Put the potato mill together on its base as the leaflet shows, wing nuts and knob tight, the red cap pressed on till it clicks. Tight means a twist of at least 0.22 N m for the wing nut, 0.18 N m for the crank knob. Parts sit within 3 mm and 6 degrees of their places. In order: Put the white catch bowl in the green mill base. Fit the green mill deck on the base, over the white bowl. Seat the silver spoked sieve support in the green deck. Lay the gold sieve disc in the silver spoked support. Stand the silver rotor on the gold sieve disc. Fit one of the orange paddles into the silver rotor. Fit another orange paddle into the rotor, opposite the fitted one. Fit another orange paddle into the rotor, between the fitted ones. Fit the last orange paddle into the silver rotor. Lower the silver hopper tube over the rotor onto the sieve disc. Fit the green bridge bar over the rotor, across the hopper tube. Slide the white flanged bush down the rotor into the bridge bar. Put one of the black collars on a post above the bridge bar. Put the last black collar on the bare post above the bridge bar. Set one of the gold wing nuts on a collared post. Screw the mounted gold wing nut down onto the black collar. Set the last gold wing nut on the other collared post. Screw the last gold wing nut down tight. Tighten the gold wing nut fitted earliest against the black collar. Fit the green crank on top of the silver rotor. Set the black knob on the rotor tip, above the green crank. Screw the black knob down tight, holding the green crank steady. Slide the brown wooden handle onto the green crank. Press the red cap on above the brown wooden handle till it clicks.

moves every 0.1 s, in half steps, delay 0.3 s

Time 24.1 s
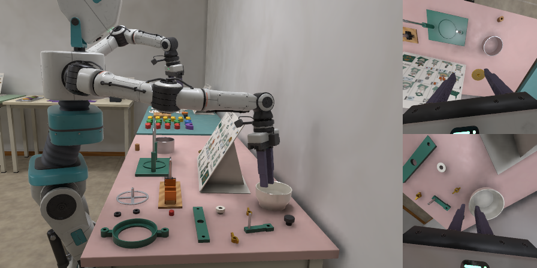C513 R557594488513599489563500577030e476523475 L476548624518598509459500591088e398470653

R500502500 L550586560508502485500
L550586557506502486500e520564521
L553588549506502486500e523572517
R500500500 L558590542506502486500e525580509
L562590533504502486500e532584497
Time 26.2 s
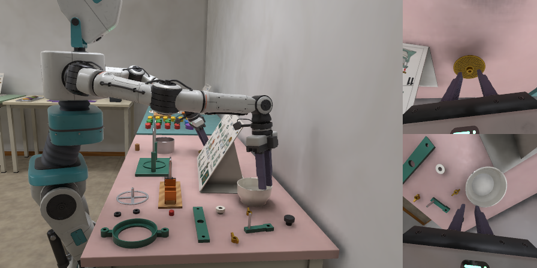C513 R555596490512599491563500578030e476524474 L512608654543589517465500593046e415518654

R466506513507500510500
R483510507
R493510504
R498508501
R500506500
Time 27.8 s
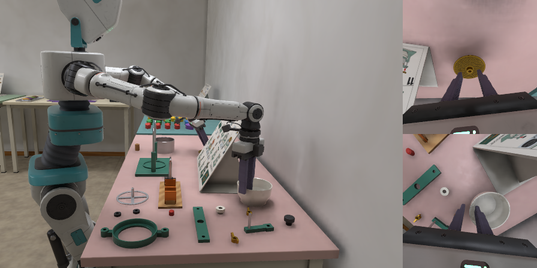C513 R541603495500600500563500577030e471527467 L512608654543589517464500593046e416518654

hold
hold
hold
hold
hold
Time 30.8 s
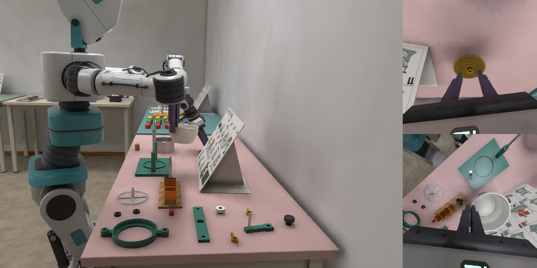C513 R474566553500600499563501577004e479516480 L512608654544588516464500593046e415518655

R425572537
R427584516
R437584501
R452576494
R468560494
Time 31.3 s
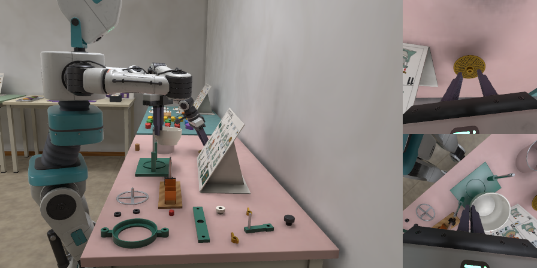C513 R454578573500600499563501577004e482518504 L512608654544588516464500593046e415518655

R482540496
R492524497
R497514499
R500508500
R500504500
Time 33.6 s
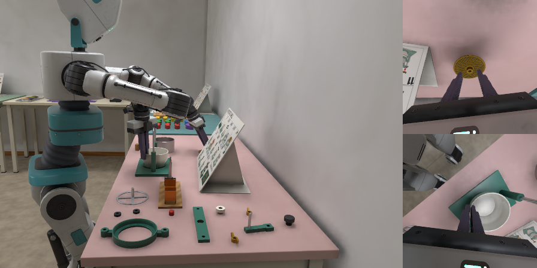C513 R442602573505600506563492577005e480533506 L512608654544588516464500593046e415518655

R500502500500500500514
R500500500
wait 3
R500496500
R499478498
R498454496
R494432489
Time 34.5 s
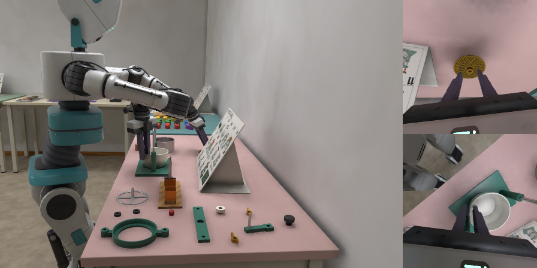C513 R442602573505600506563492577019e480533506 L512608654544588516464500593046e415518655

R494416480498498501500
R495402469498496501500
R500396457498496501500
R512402442498496501500
R526414430496494502540
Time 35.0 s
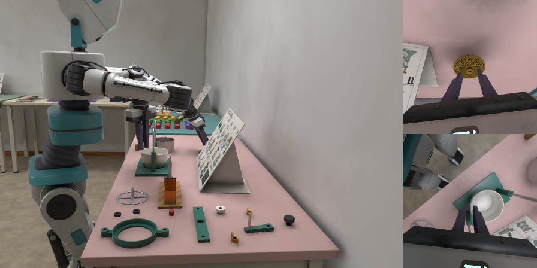C513 R441588571505600506563492577019e482525506 L512608654544588516464500593046e415518655

R545438418496494502540
R559460410496494502540
R565482405496494502540e452500370
R566500402496494502540e436504371
R560514398496494502540
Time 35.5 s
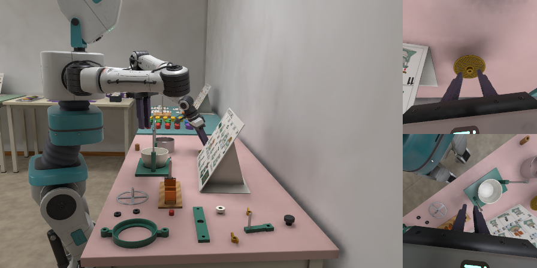C513 R447563554504600506559493580031e480513486 L512608654544588516464500593046e415518655

R551524396496494502536
R541532393496494500500
R531538391496494500500
R519542390497496499500
R509544389497496499500
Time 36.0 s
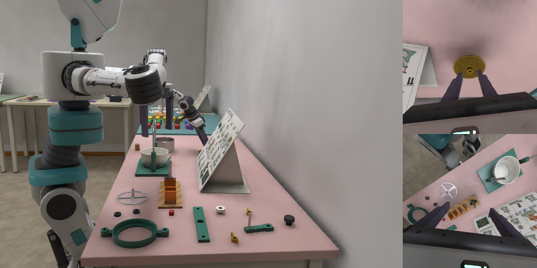C513 R463564527501600504554496584128e461515451 L512608654544588516464500593046e415518655

R500546389497496499500
R495548392497496499500e386476468
R489548393496496500500e393480477
R485548395498496501500e401480489
R482550397498496501500e409482494
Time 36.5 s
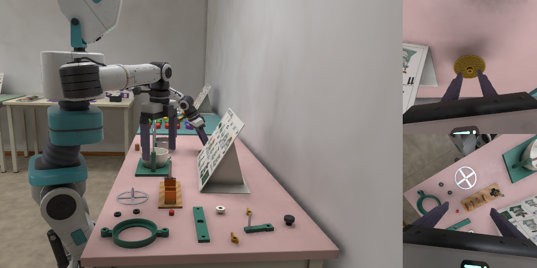C513 R468576496501600503550497586128e428510430 L512608654544588516465500593046e415518655

R479552396497496499500
R478554398497496499500
R477554401
R479554414
R481554431e481502503
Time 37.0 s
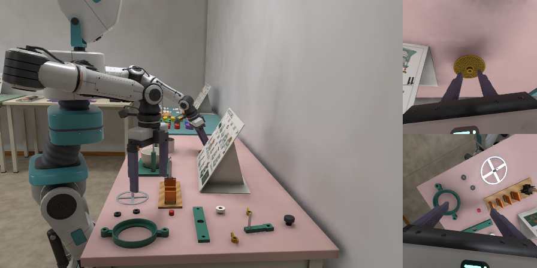C513 R464590467500600501547499588128e401505427 L512608654544588516464500593046e415517655

R486544453e494508501
R493534474497498499500e504506500
R498522488e506504499
R500514496
R500508500
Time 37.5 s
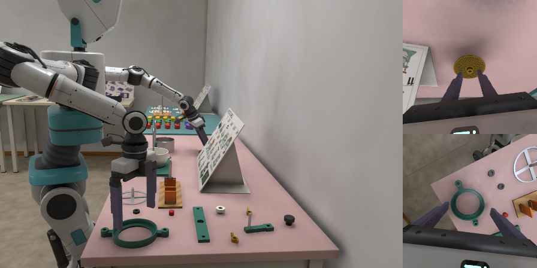C513 R459605446500600501546499589128e393504428 L512608654544588516464500593046e415518655

R500504500
hold
hold
hold
R501520502
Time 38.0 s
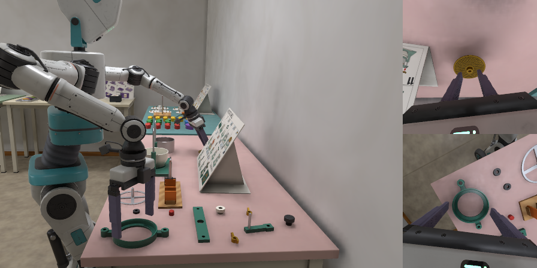C513 R458608444500600500545500589128e394504428 L512608654544588516464500593046e415517655

R502538504500502500500
R504536503
R503524501500500500482
R500512500
R500504500
hold
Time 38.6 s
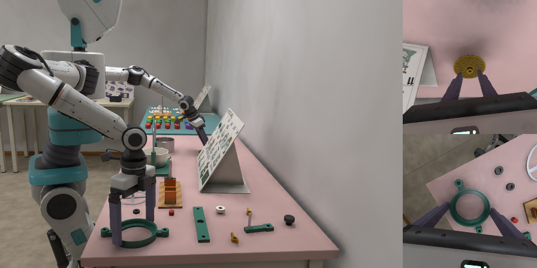C513 R459615445500600500546500589128e398505428 L512608654544588516464500593046e415517654

hold
hold
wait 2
R500496500
R500478504e485500501
R503454514500502500500e481496503
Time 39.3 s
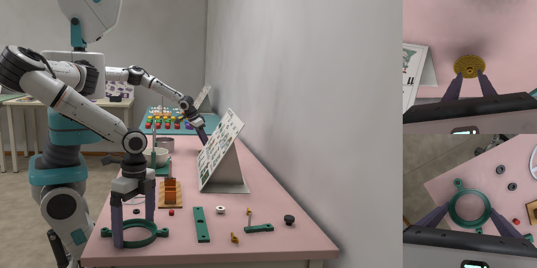C513 R459616445500600500545500589121e399506427 L512608654544588516464500593046e415517654

R513438541500510500500e489494501
R518430568500520500500e512498501
R523430590501526502500e528506497
R523436603503530501500
R523442608502532499500
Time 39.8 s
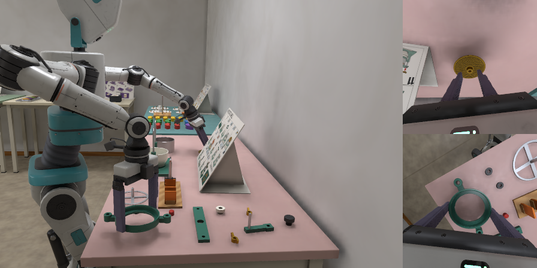C513 R460605451500600500551500586121e396505428 L512608654544588516464500593046e415518655

R521442609500534500500
R519442610501538502500
R516444611503540501500
R512446613502540499500
R508446613502542499500
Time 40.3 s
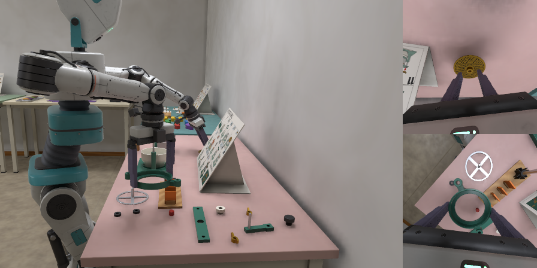C513 R466588480500600499574501567121e411508427 L512608654544588517464500593046e415518655

R505448613502544499500
R502450614501544502500
R496452617501544502500e623502591 Le500498500
R492454617502544499500e609490603
R487458617502544499500e596486612 Le504498498
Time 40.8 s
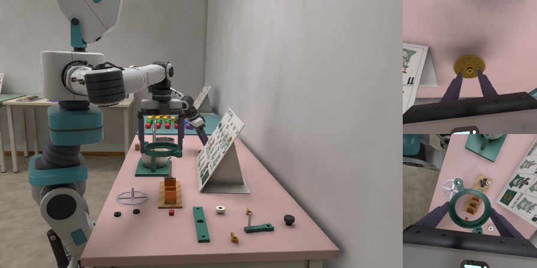C513 R468573511500600500595500532121e444514437 L512608654544588517464500593046e415518654

R481464619502542499500e581482620
R477466619500538500500e567476627
R470470620503536501500e548468626
R464478621503534501500e531456624
R463484619502532499500e518454624
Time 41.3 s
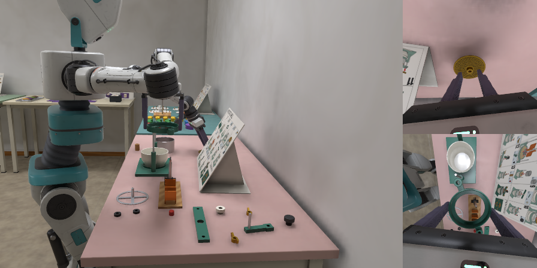C513 R465561544500600499600500491121e473512468 L512608654544588516464500593046e415517654

R463494610502526499500e508470613
R464506598503520501500
R472516571503512501500
R482522543
R492520523
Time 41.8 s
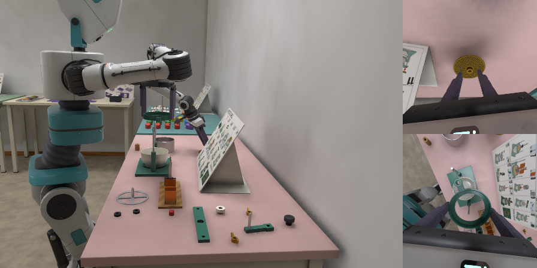C513 R456557573500600499594499465121e481502504 L512608654544588516464500593046e415517654

R497516508
R499510503
R501504502
R500502500
R500500500
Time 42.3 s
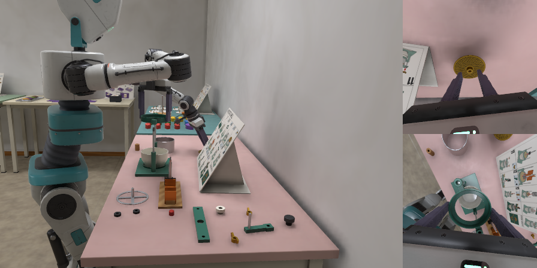C513 R451561584500600500592500460121e481503516 L512608654544588516464500593046e416517654

hold
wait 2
R500502500
R497506499500502500500
R496510497
R499510498
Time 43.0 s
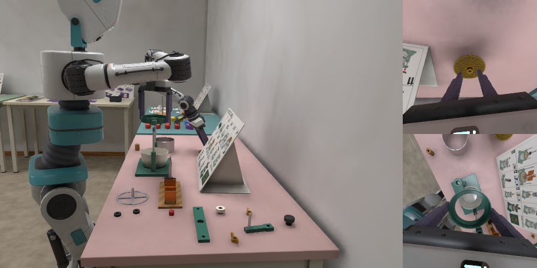C513 R451562584500600500592500460121e481503516 L512608654544588516464500593046e415517654

R500510500
R500510500
R500510500
R500510500
R499508498
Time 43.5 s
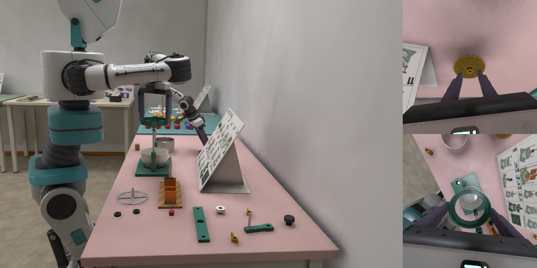C513 R451565584500600500591500459121e481505515 L512608654544588516464500593046e415517654

R499504498
R500500500500502500500
hold
hold
R500516500
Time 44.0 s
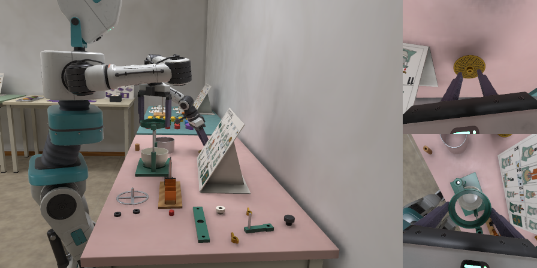C513 R451567584500600500591500459121e481506515 L512608654544588516464500593046e415517654

R500536500
R500546500
R500546500
R500548500
R500548500
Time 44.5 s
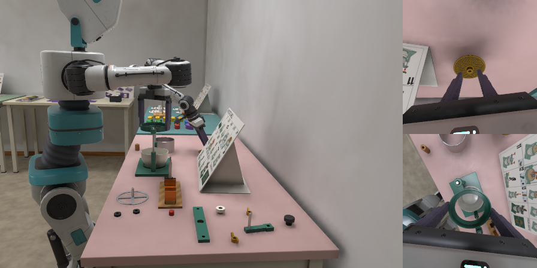C513 R451572584500600500591500458121e481508515 L512608654544588516464500593046e415517654

R500548500
R502544499500500500500
R500534500
R500522500
R500516500
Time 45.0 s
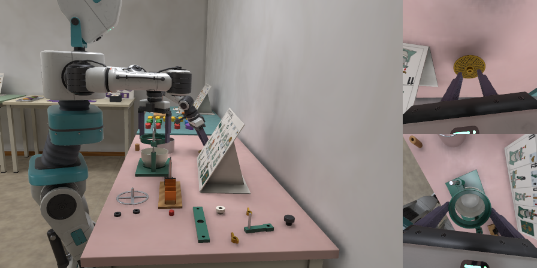C513 R451586584500600499591500458121e482515515 L512608654544588516464500593046e415517654

R500512500
R500506500
hold
hold
R500502500500500500510
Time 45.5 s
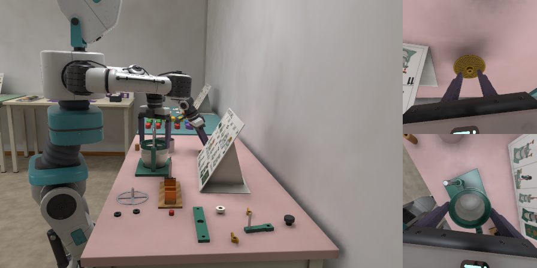C513 R451591584500600500591500458121e481519515 L512608654544588516464500593046e415517654

R500500500
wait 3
R500496500
R500478500
R500458496
R498454479498502501500
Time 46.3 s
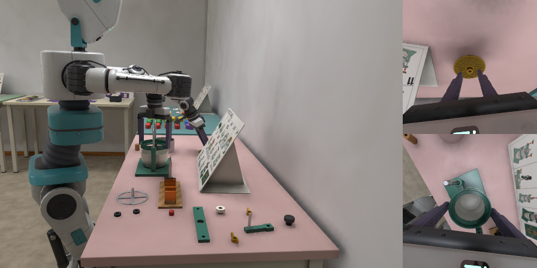C513 R451591584500600500591500458128e481519515 L512608654544588516464500593046e415517654

R497460456496504502500
R495472430495508503500
R491486405491514505460e501484425
R488496391489518506460
R486504383486520507460
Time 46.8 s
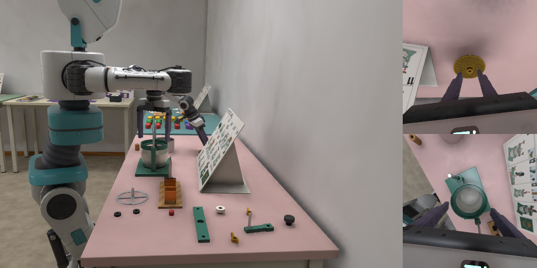C513 R450582579499600499590500457128e482514511 L512608654544588516464500593046e415517654

R486510379485524510500
R486518379483526511460
R489526381484528513460
R493534384484528513463
R499540387484526513500
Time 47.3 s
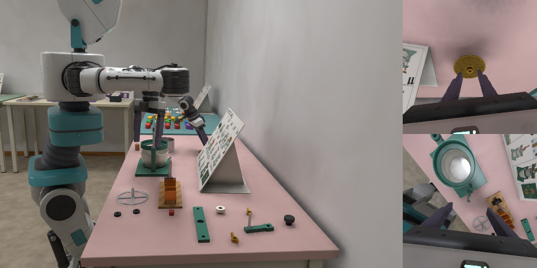C513 R447581549492599490581501442094e480513486 L512608654544588516464500593046e415517654

R505546393487524514500e433506404
R507552410489520510500
R506552429492514506500
R501544454
R497534477
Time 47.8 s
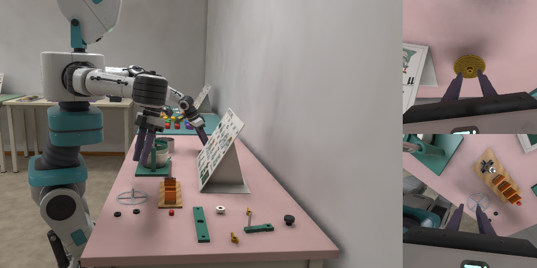C513 R446589521478596482565501424038e465518455 L512608654544588516464500593046e415517654

R497522490
R498512496
R498508496
hold
R500502500
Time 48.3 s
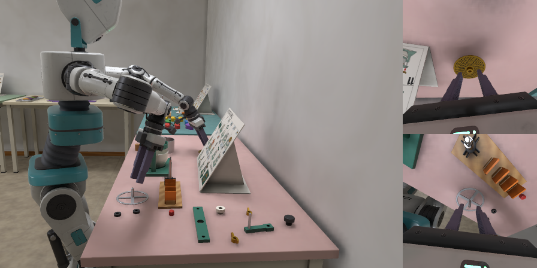C513 R447602506472594480559500419038e457519447 L512608654544588516464500593046e415517654

hold
hold
hold
R491514496
R482528491
R482534491
